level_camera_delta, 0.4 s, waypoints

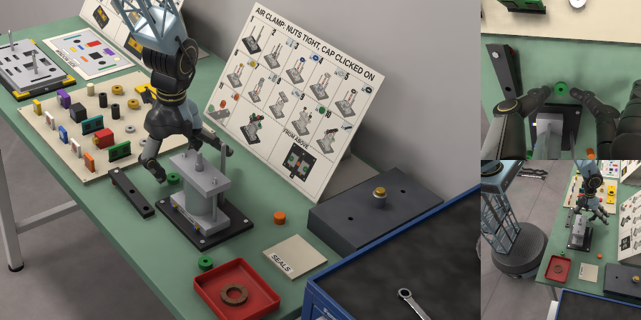R -110 944 1235, 0 100 0, 79 0 61, 33, tips 0 -30 176, 30 125 157, 0 27 178, -30 125 157. Base. Camera 981, 2 60 80, 100 -4 0

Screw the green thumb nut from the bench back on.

R500514500500500500492t500505500i500500500m500496500r500500500 B500500500
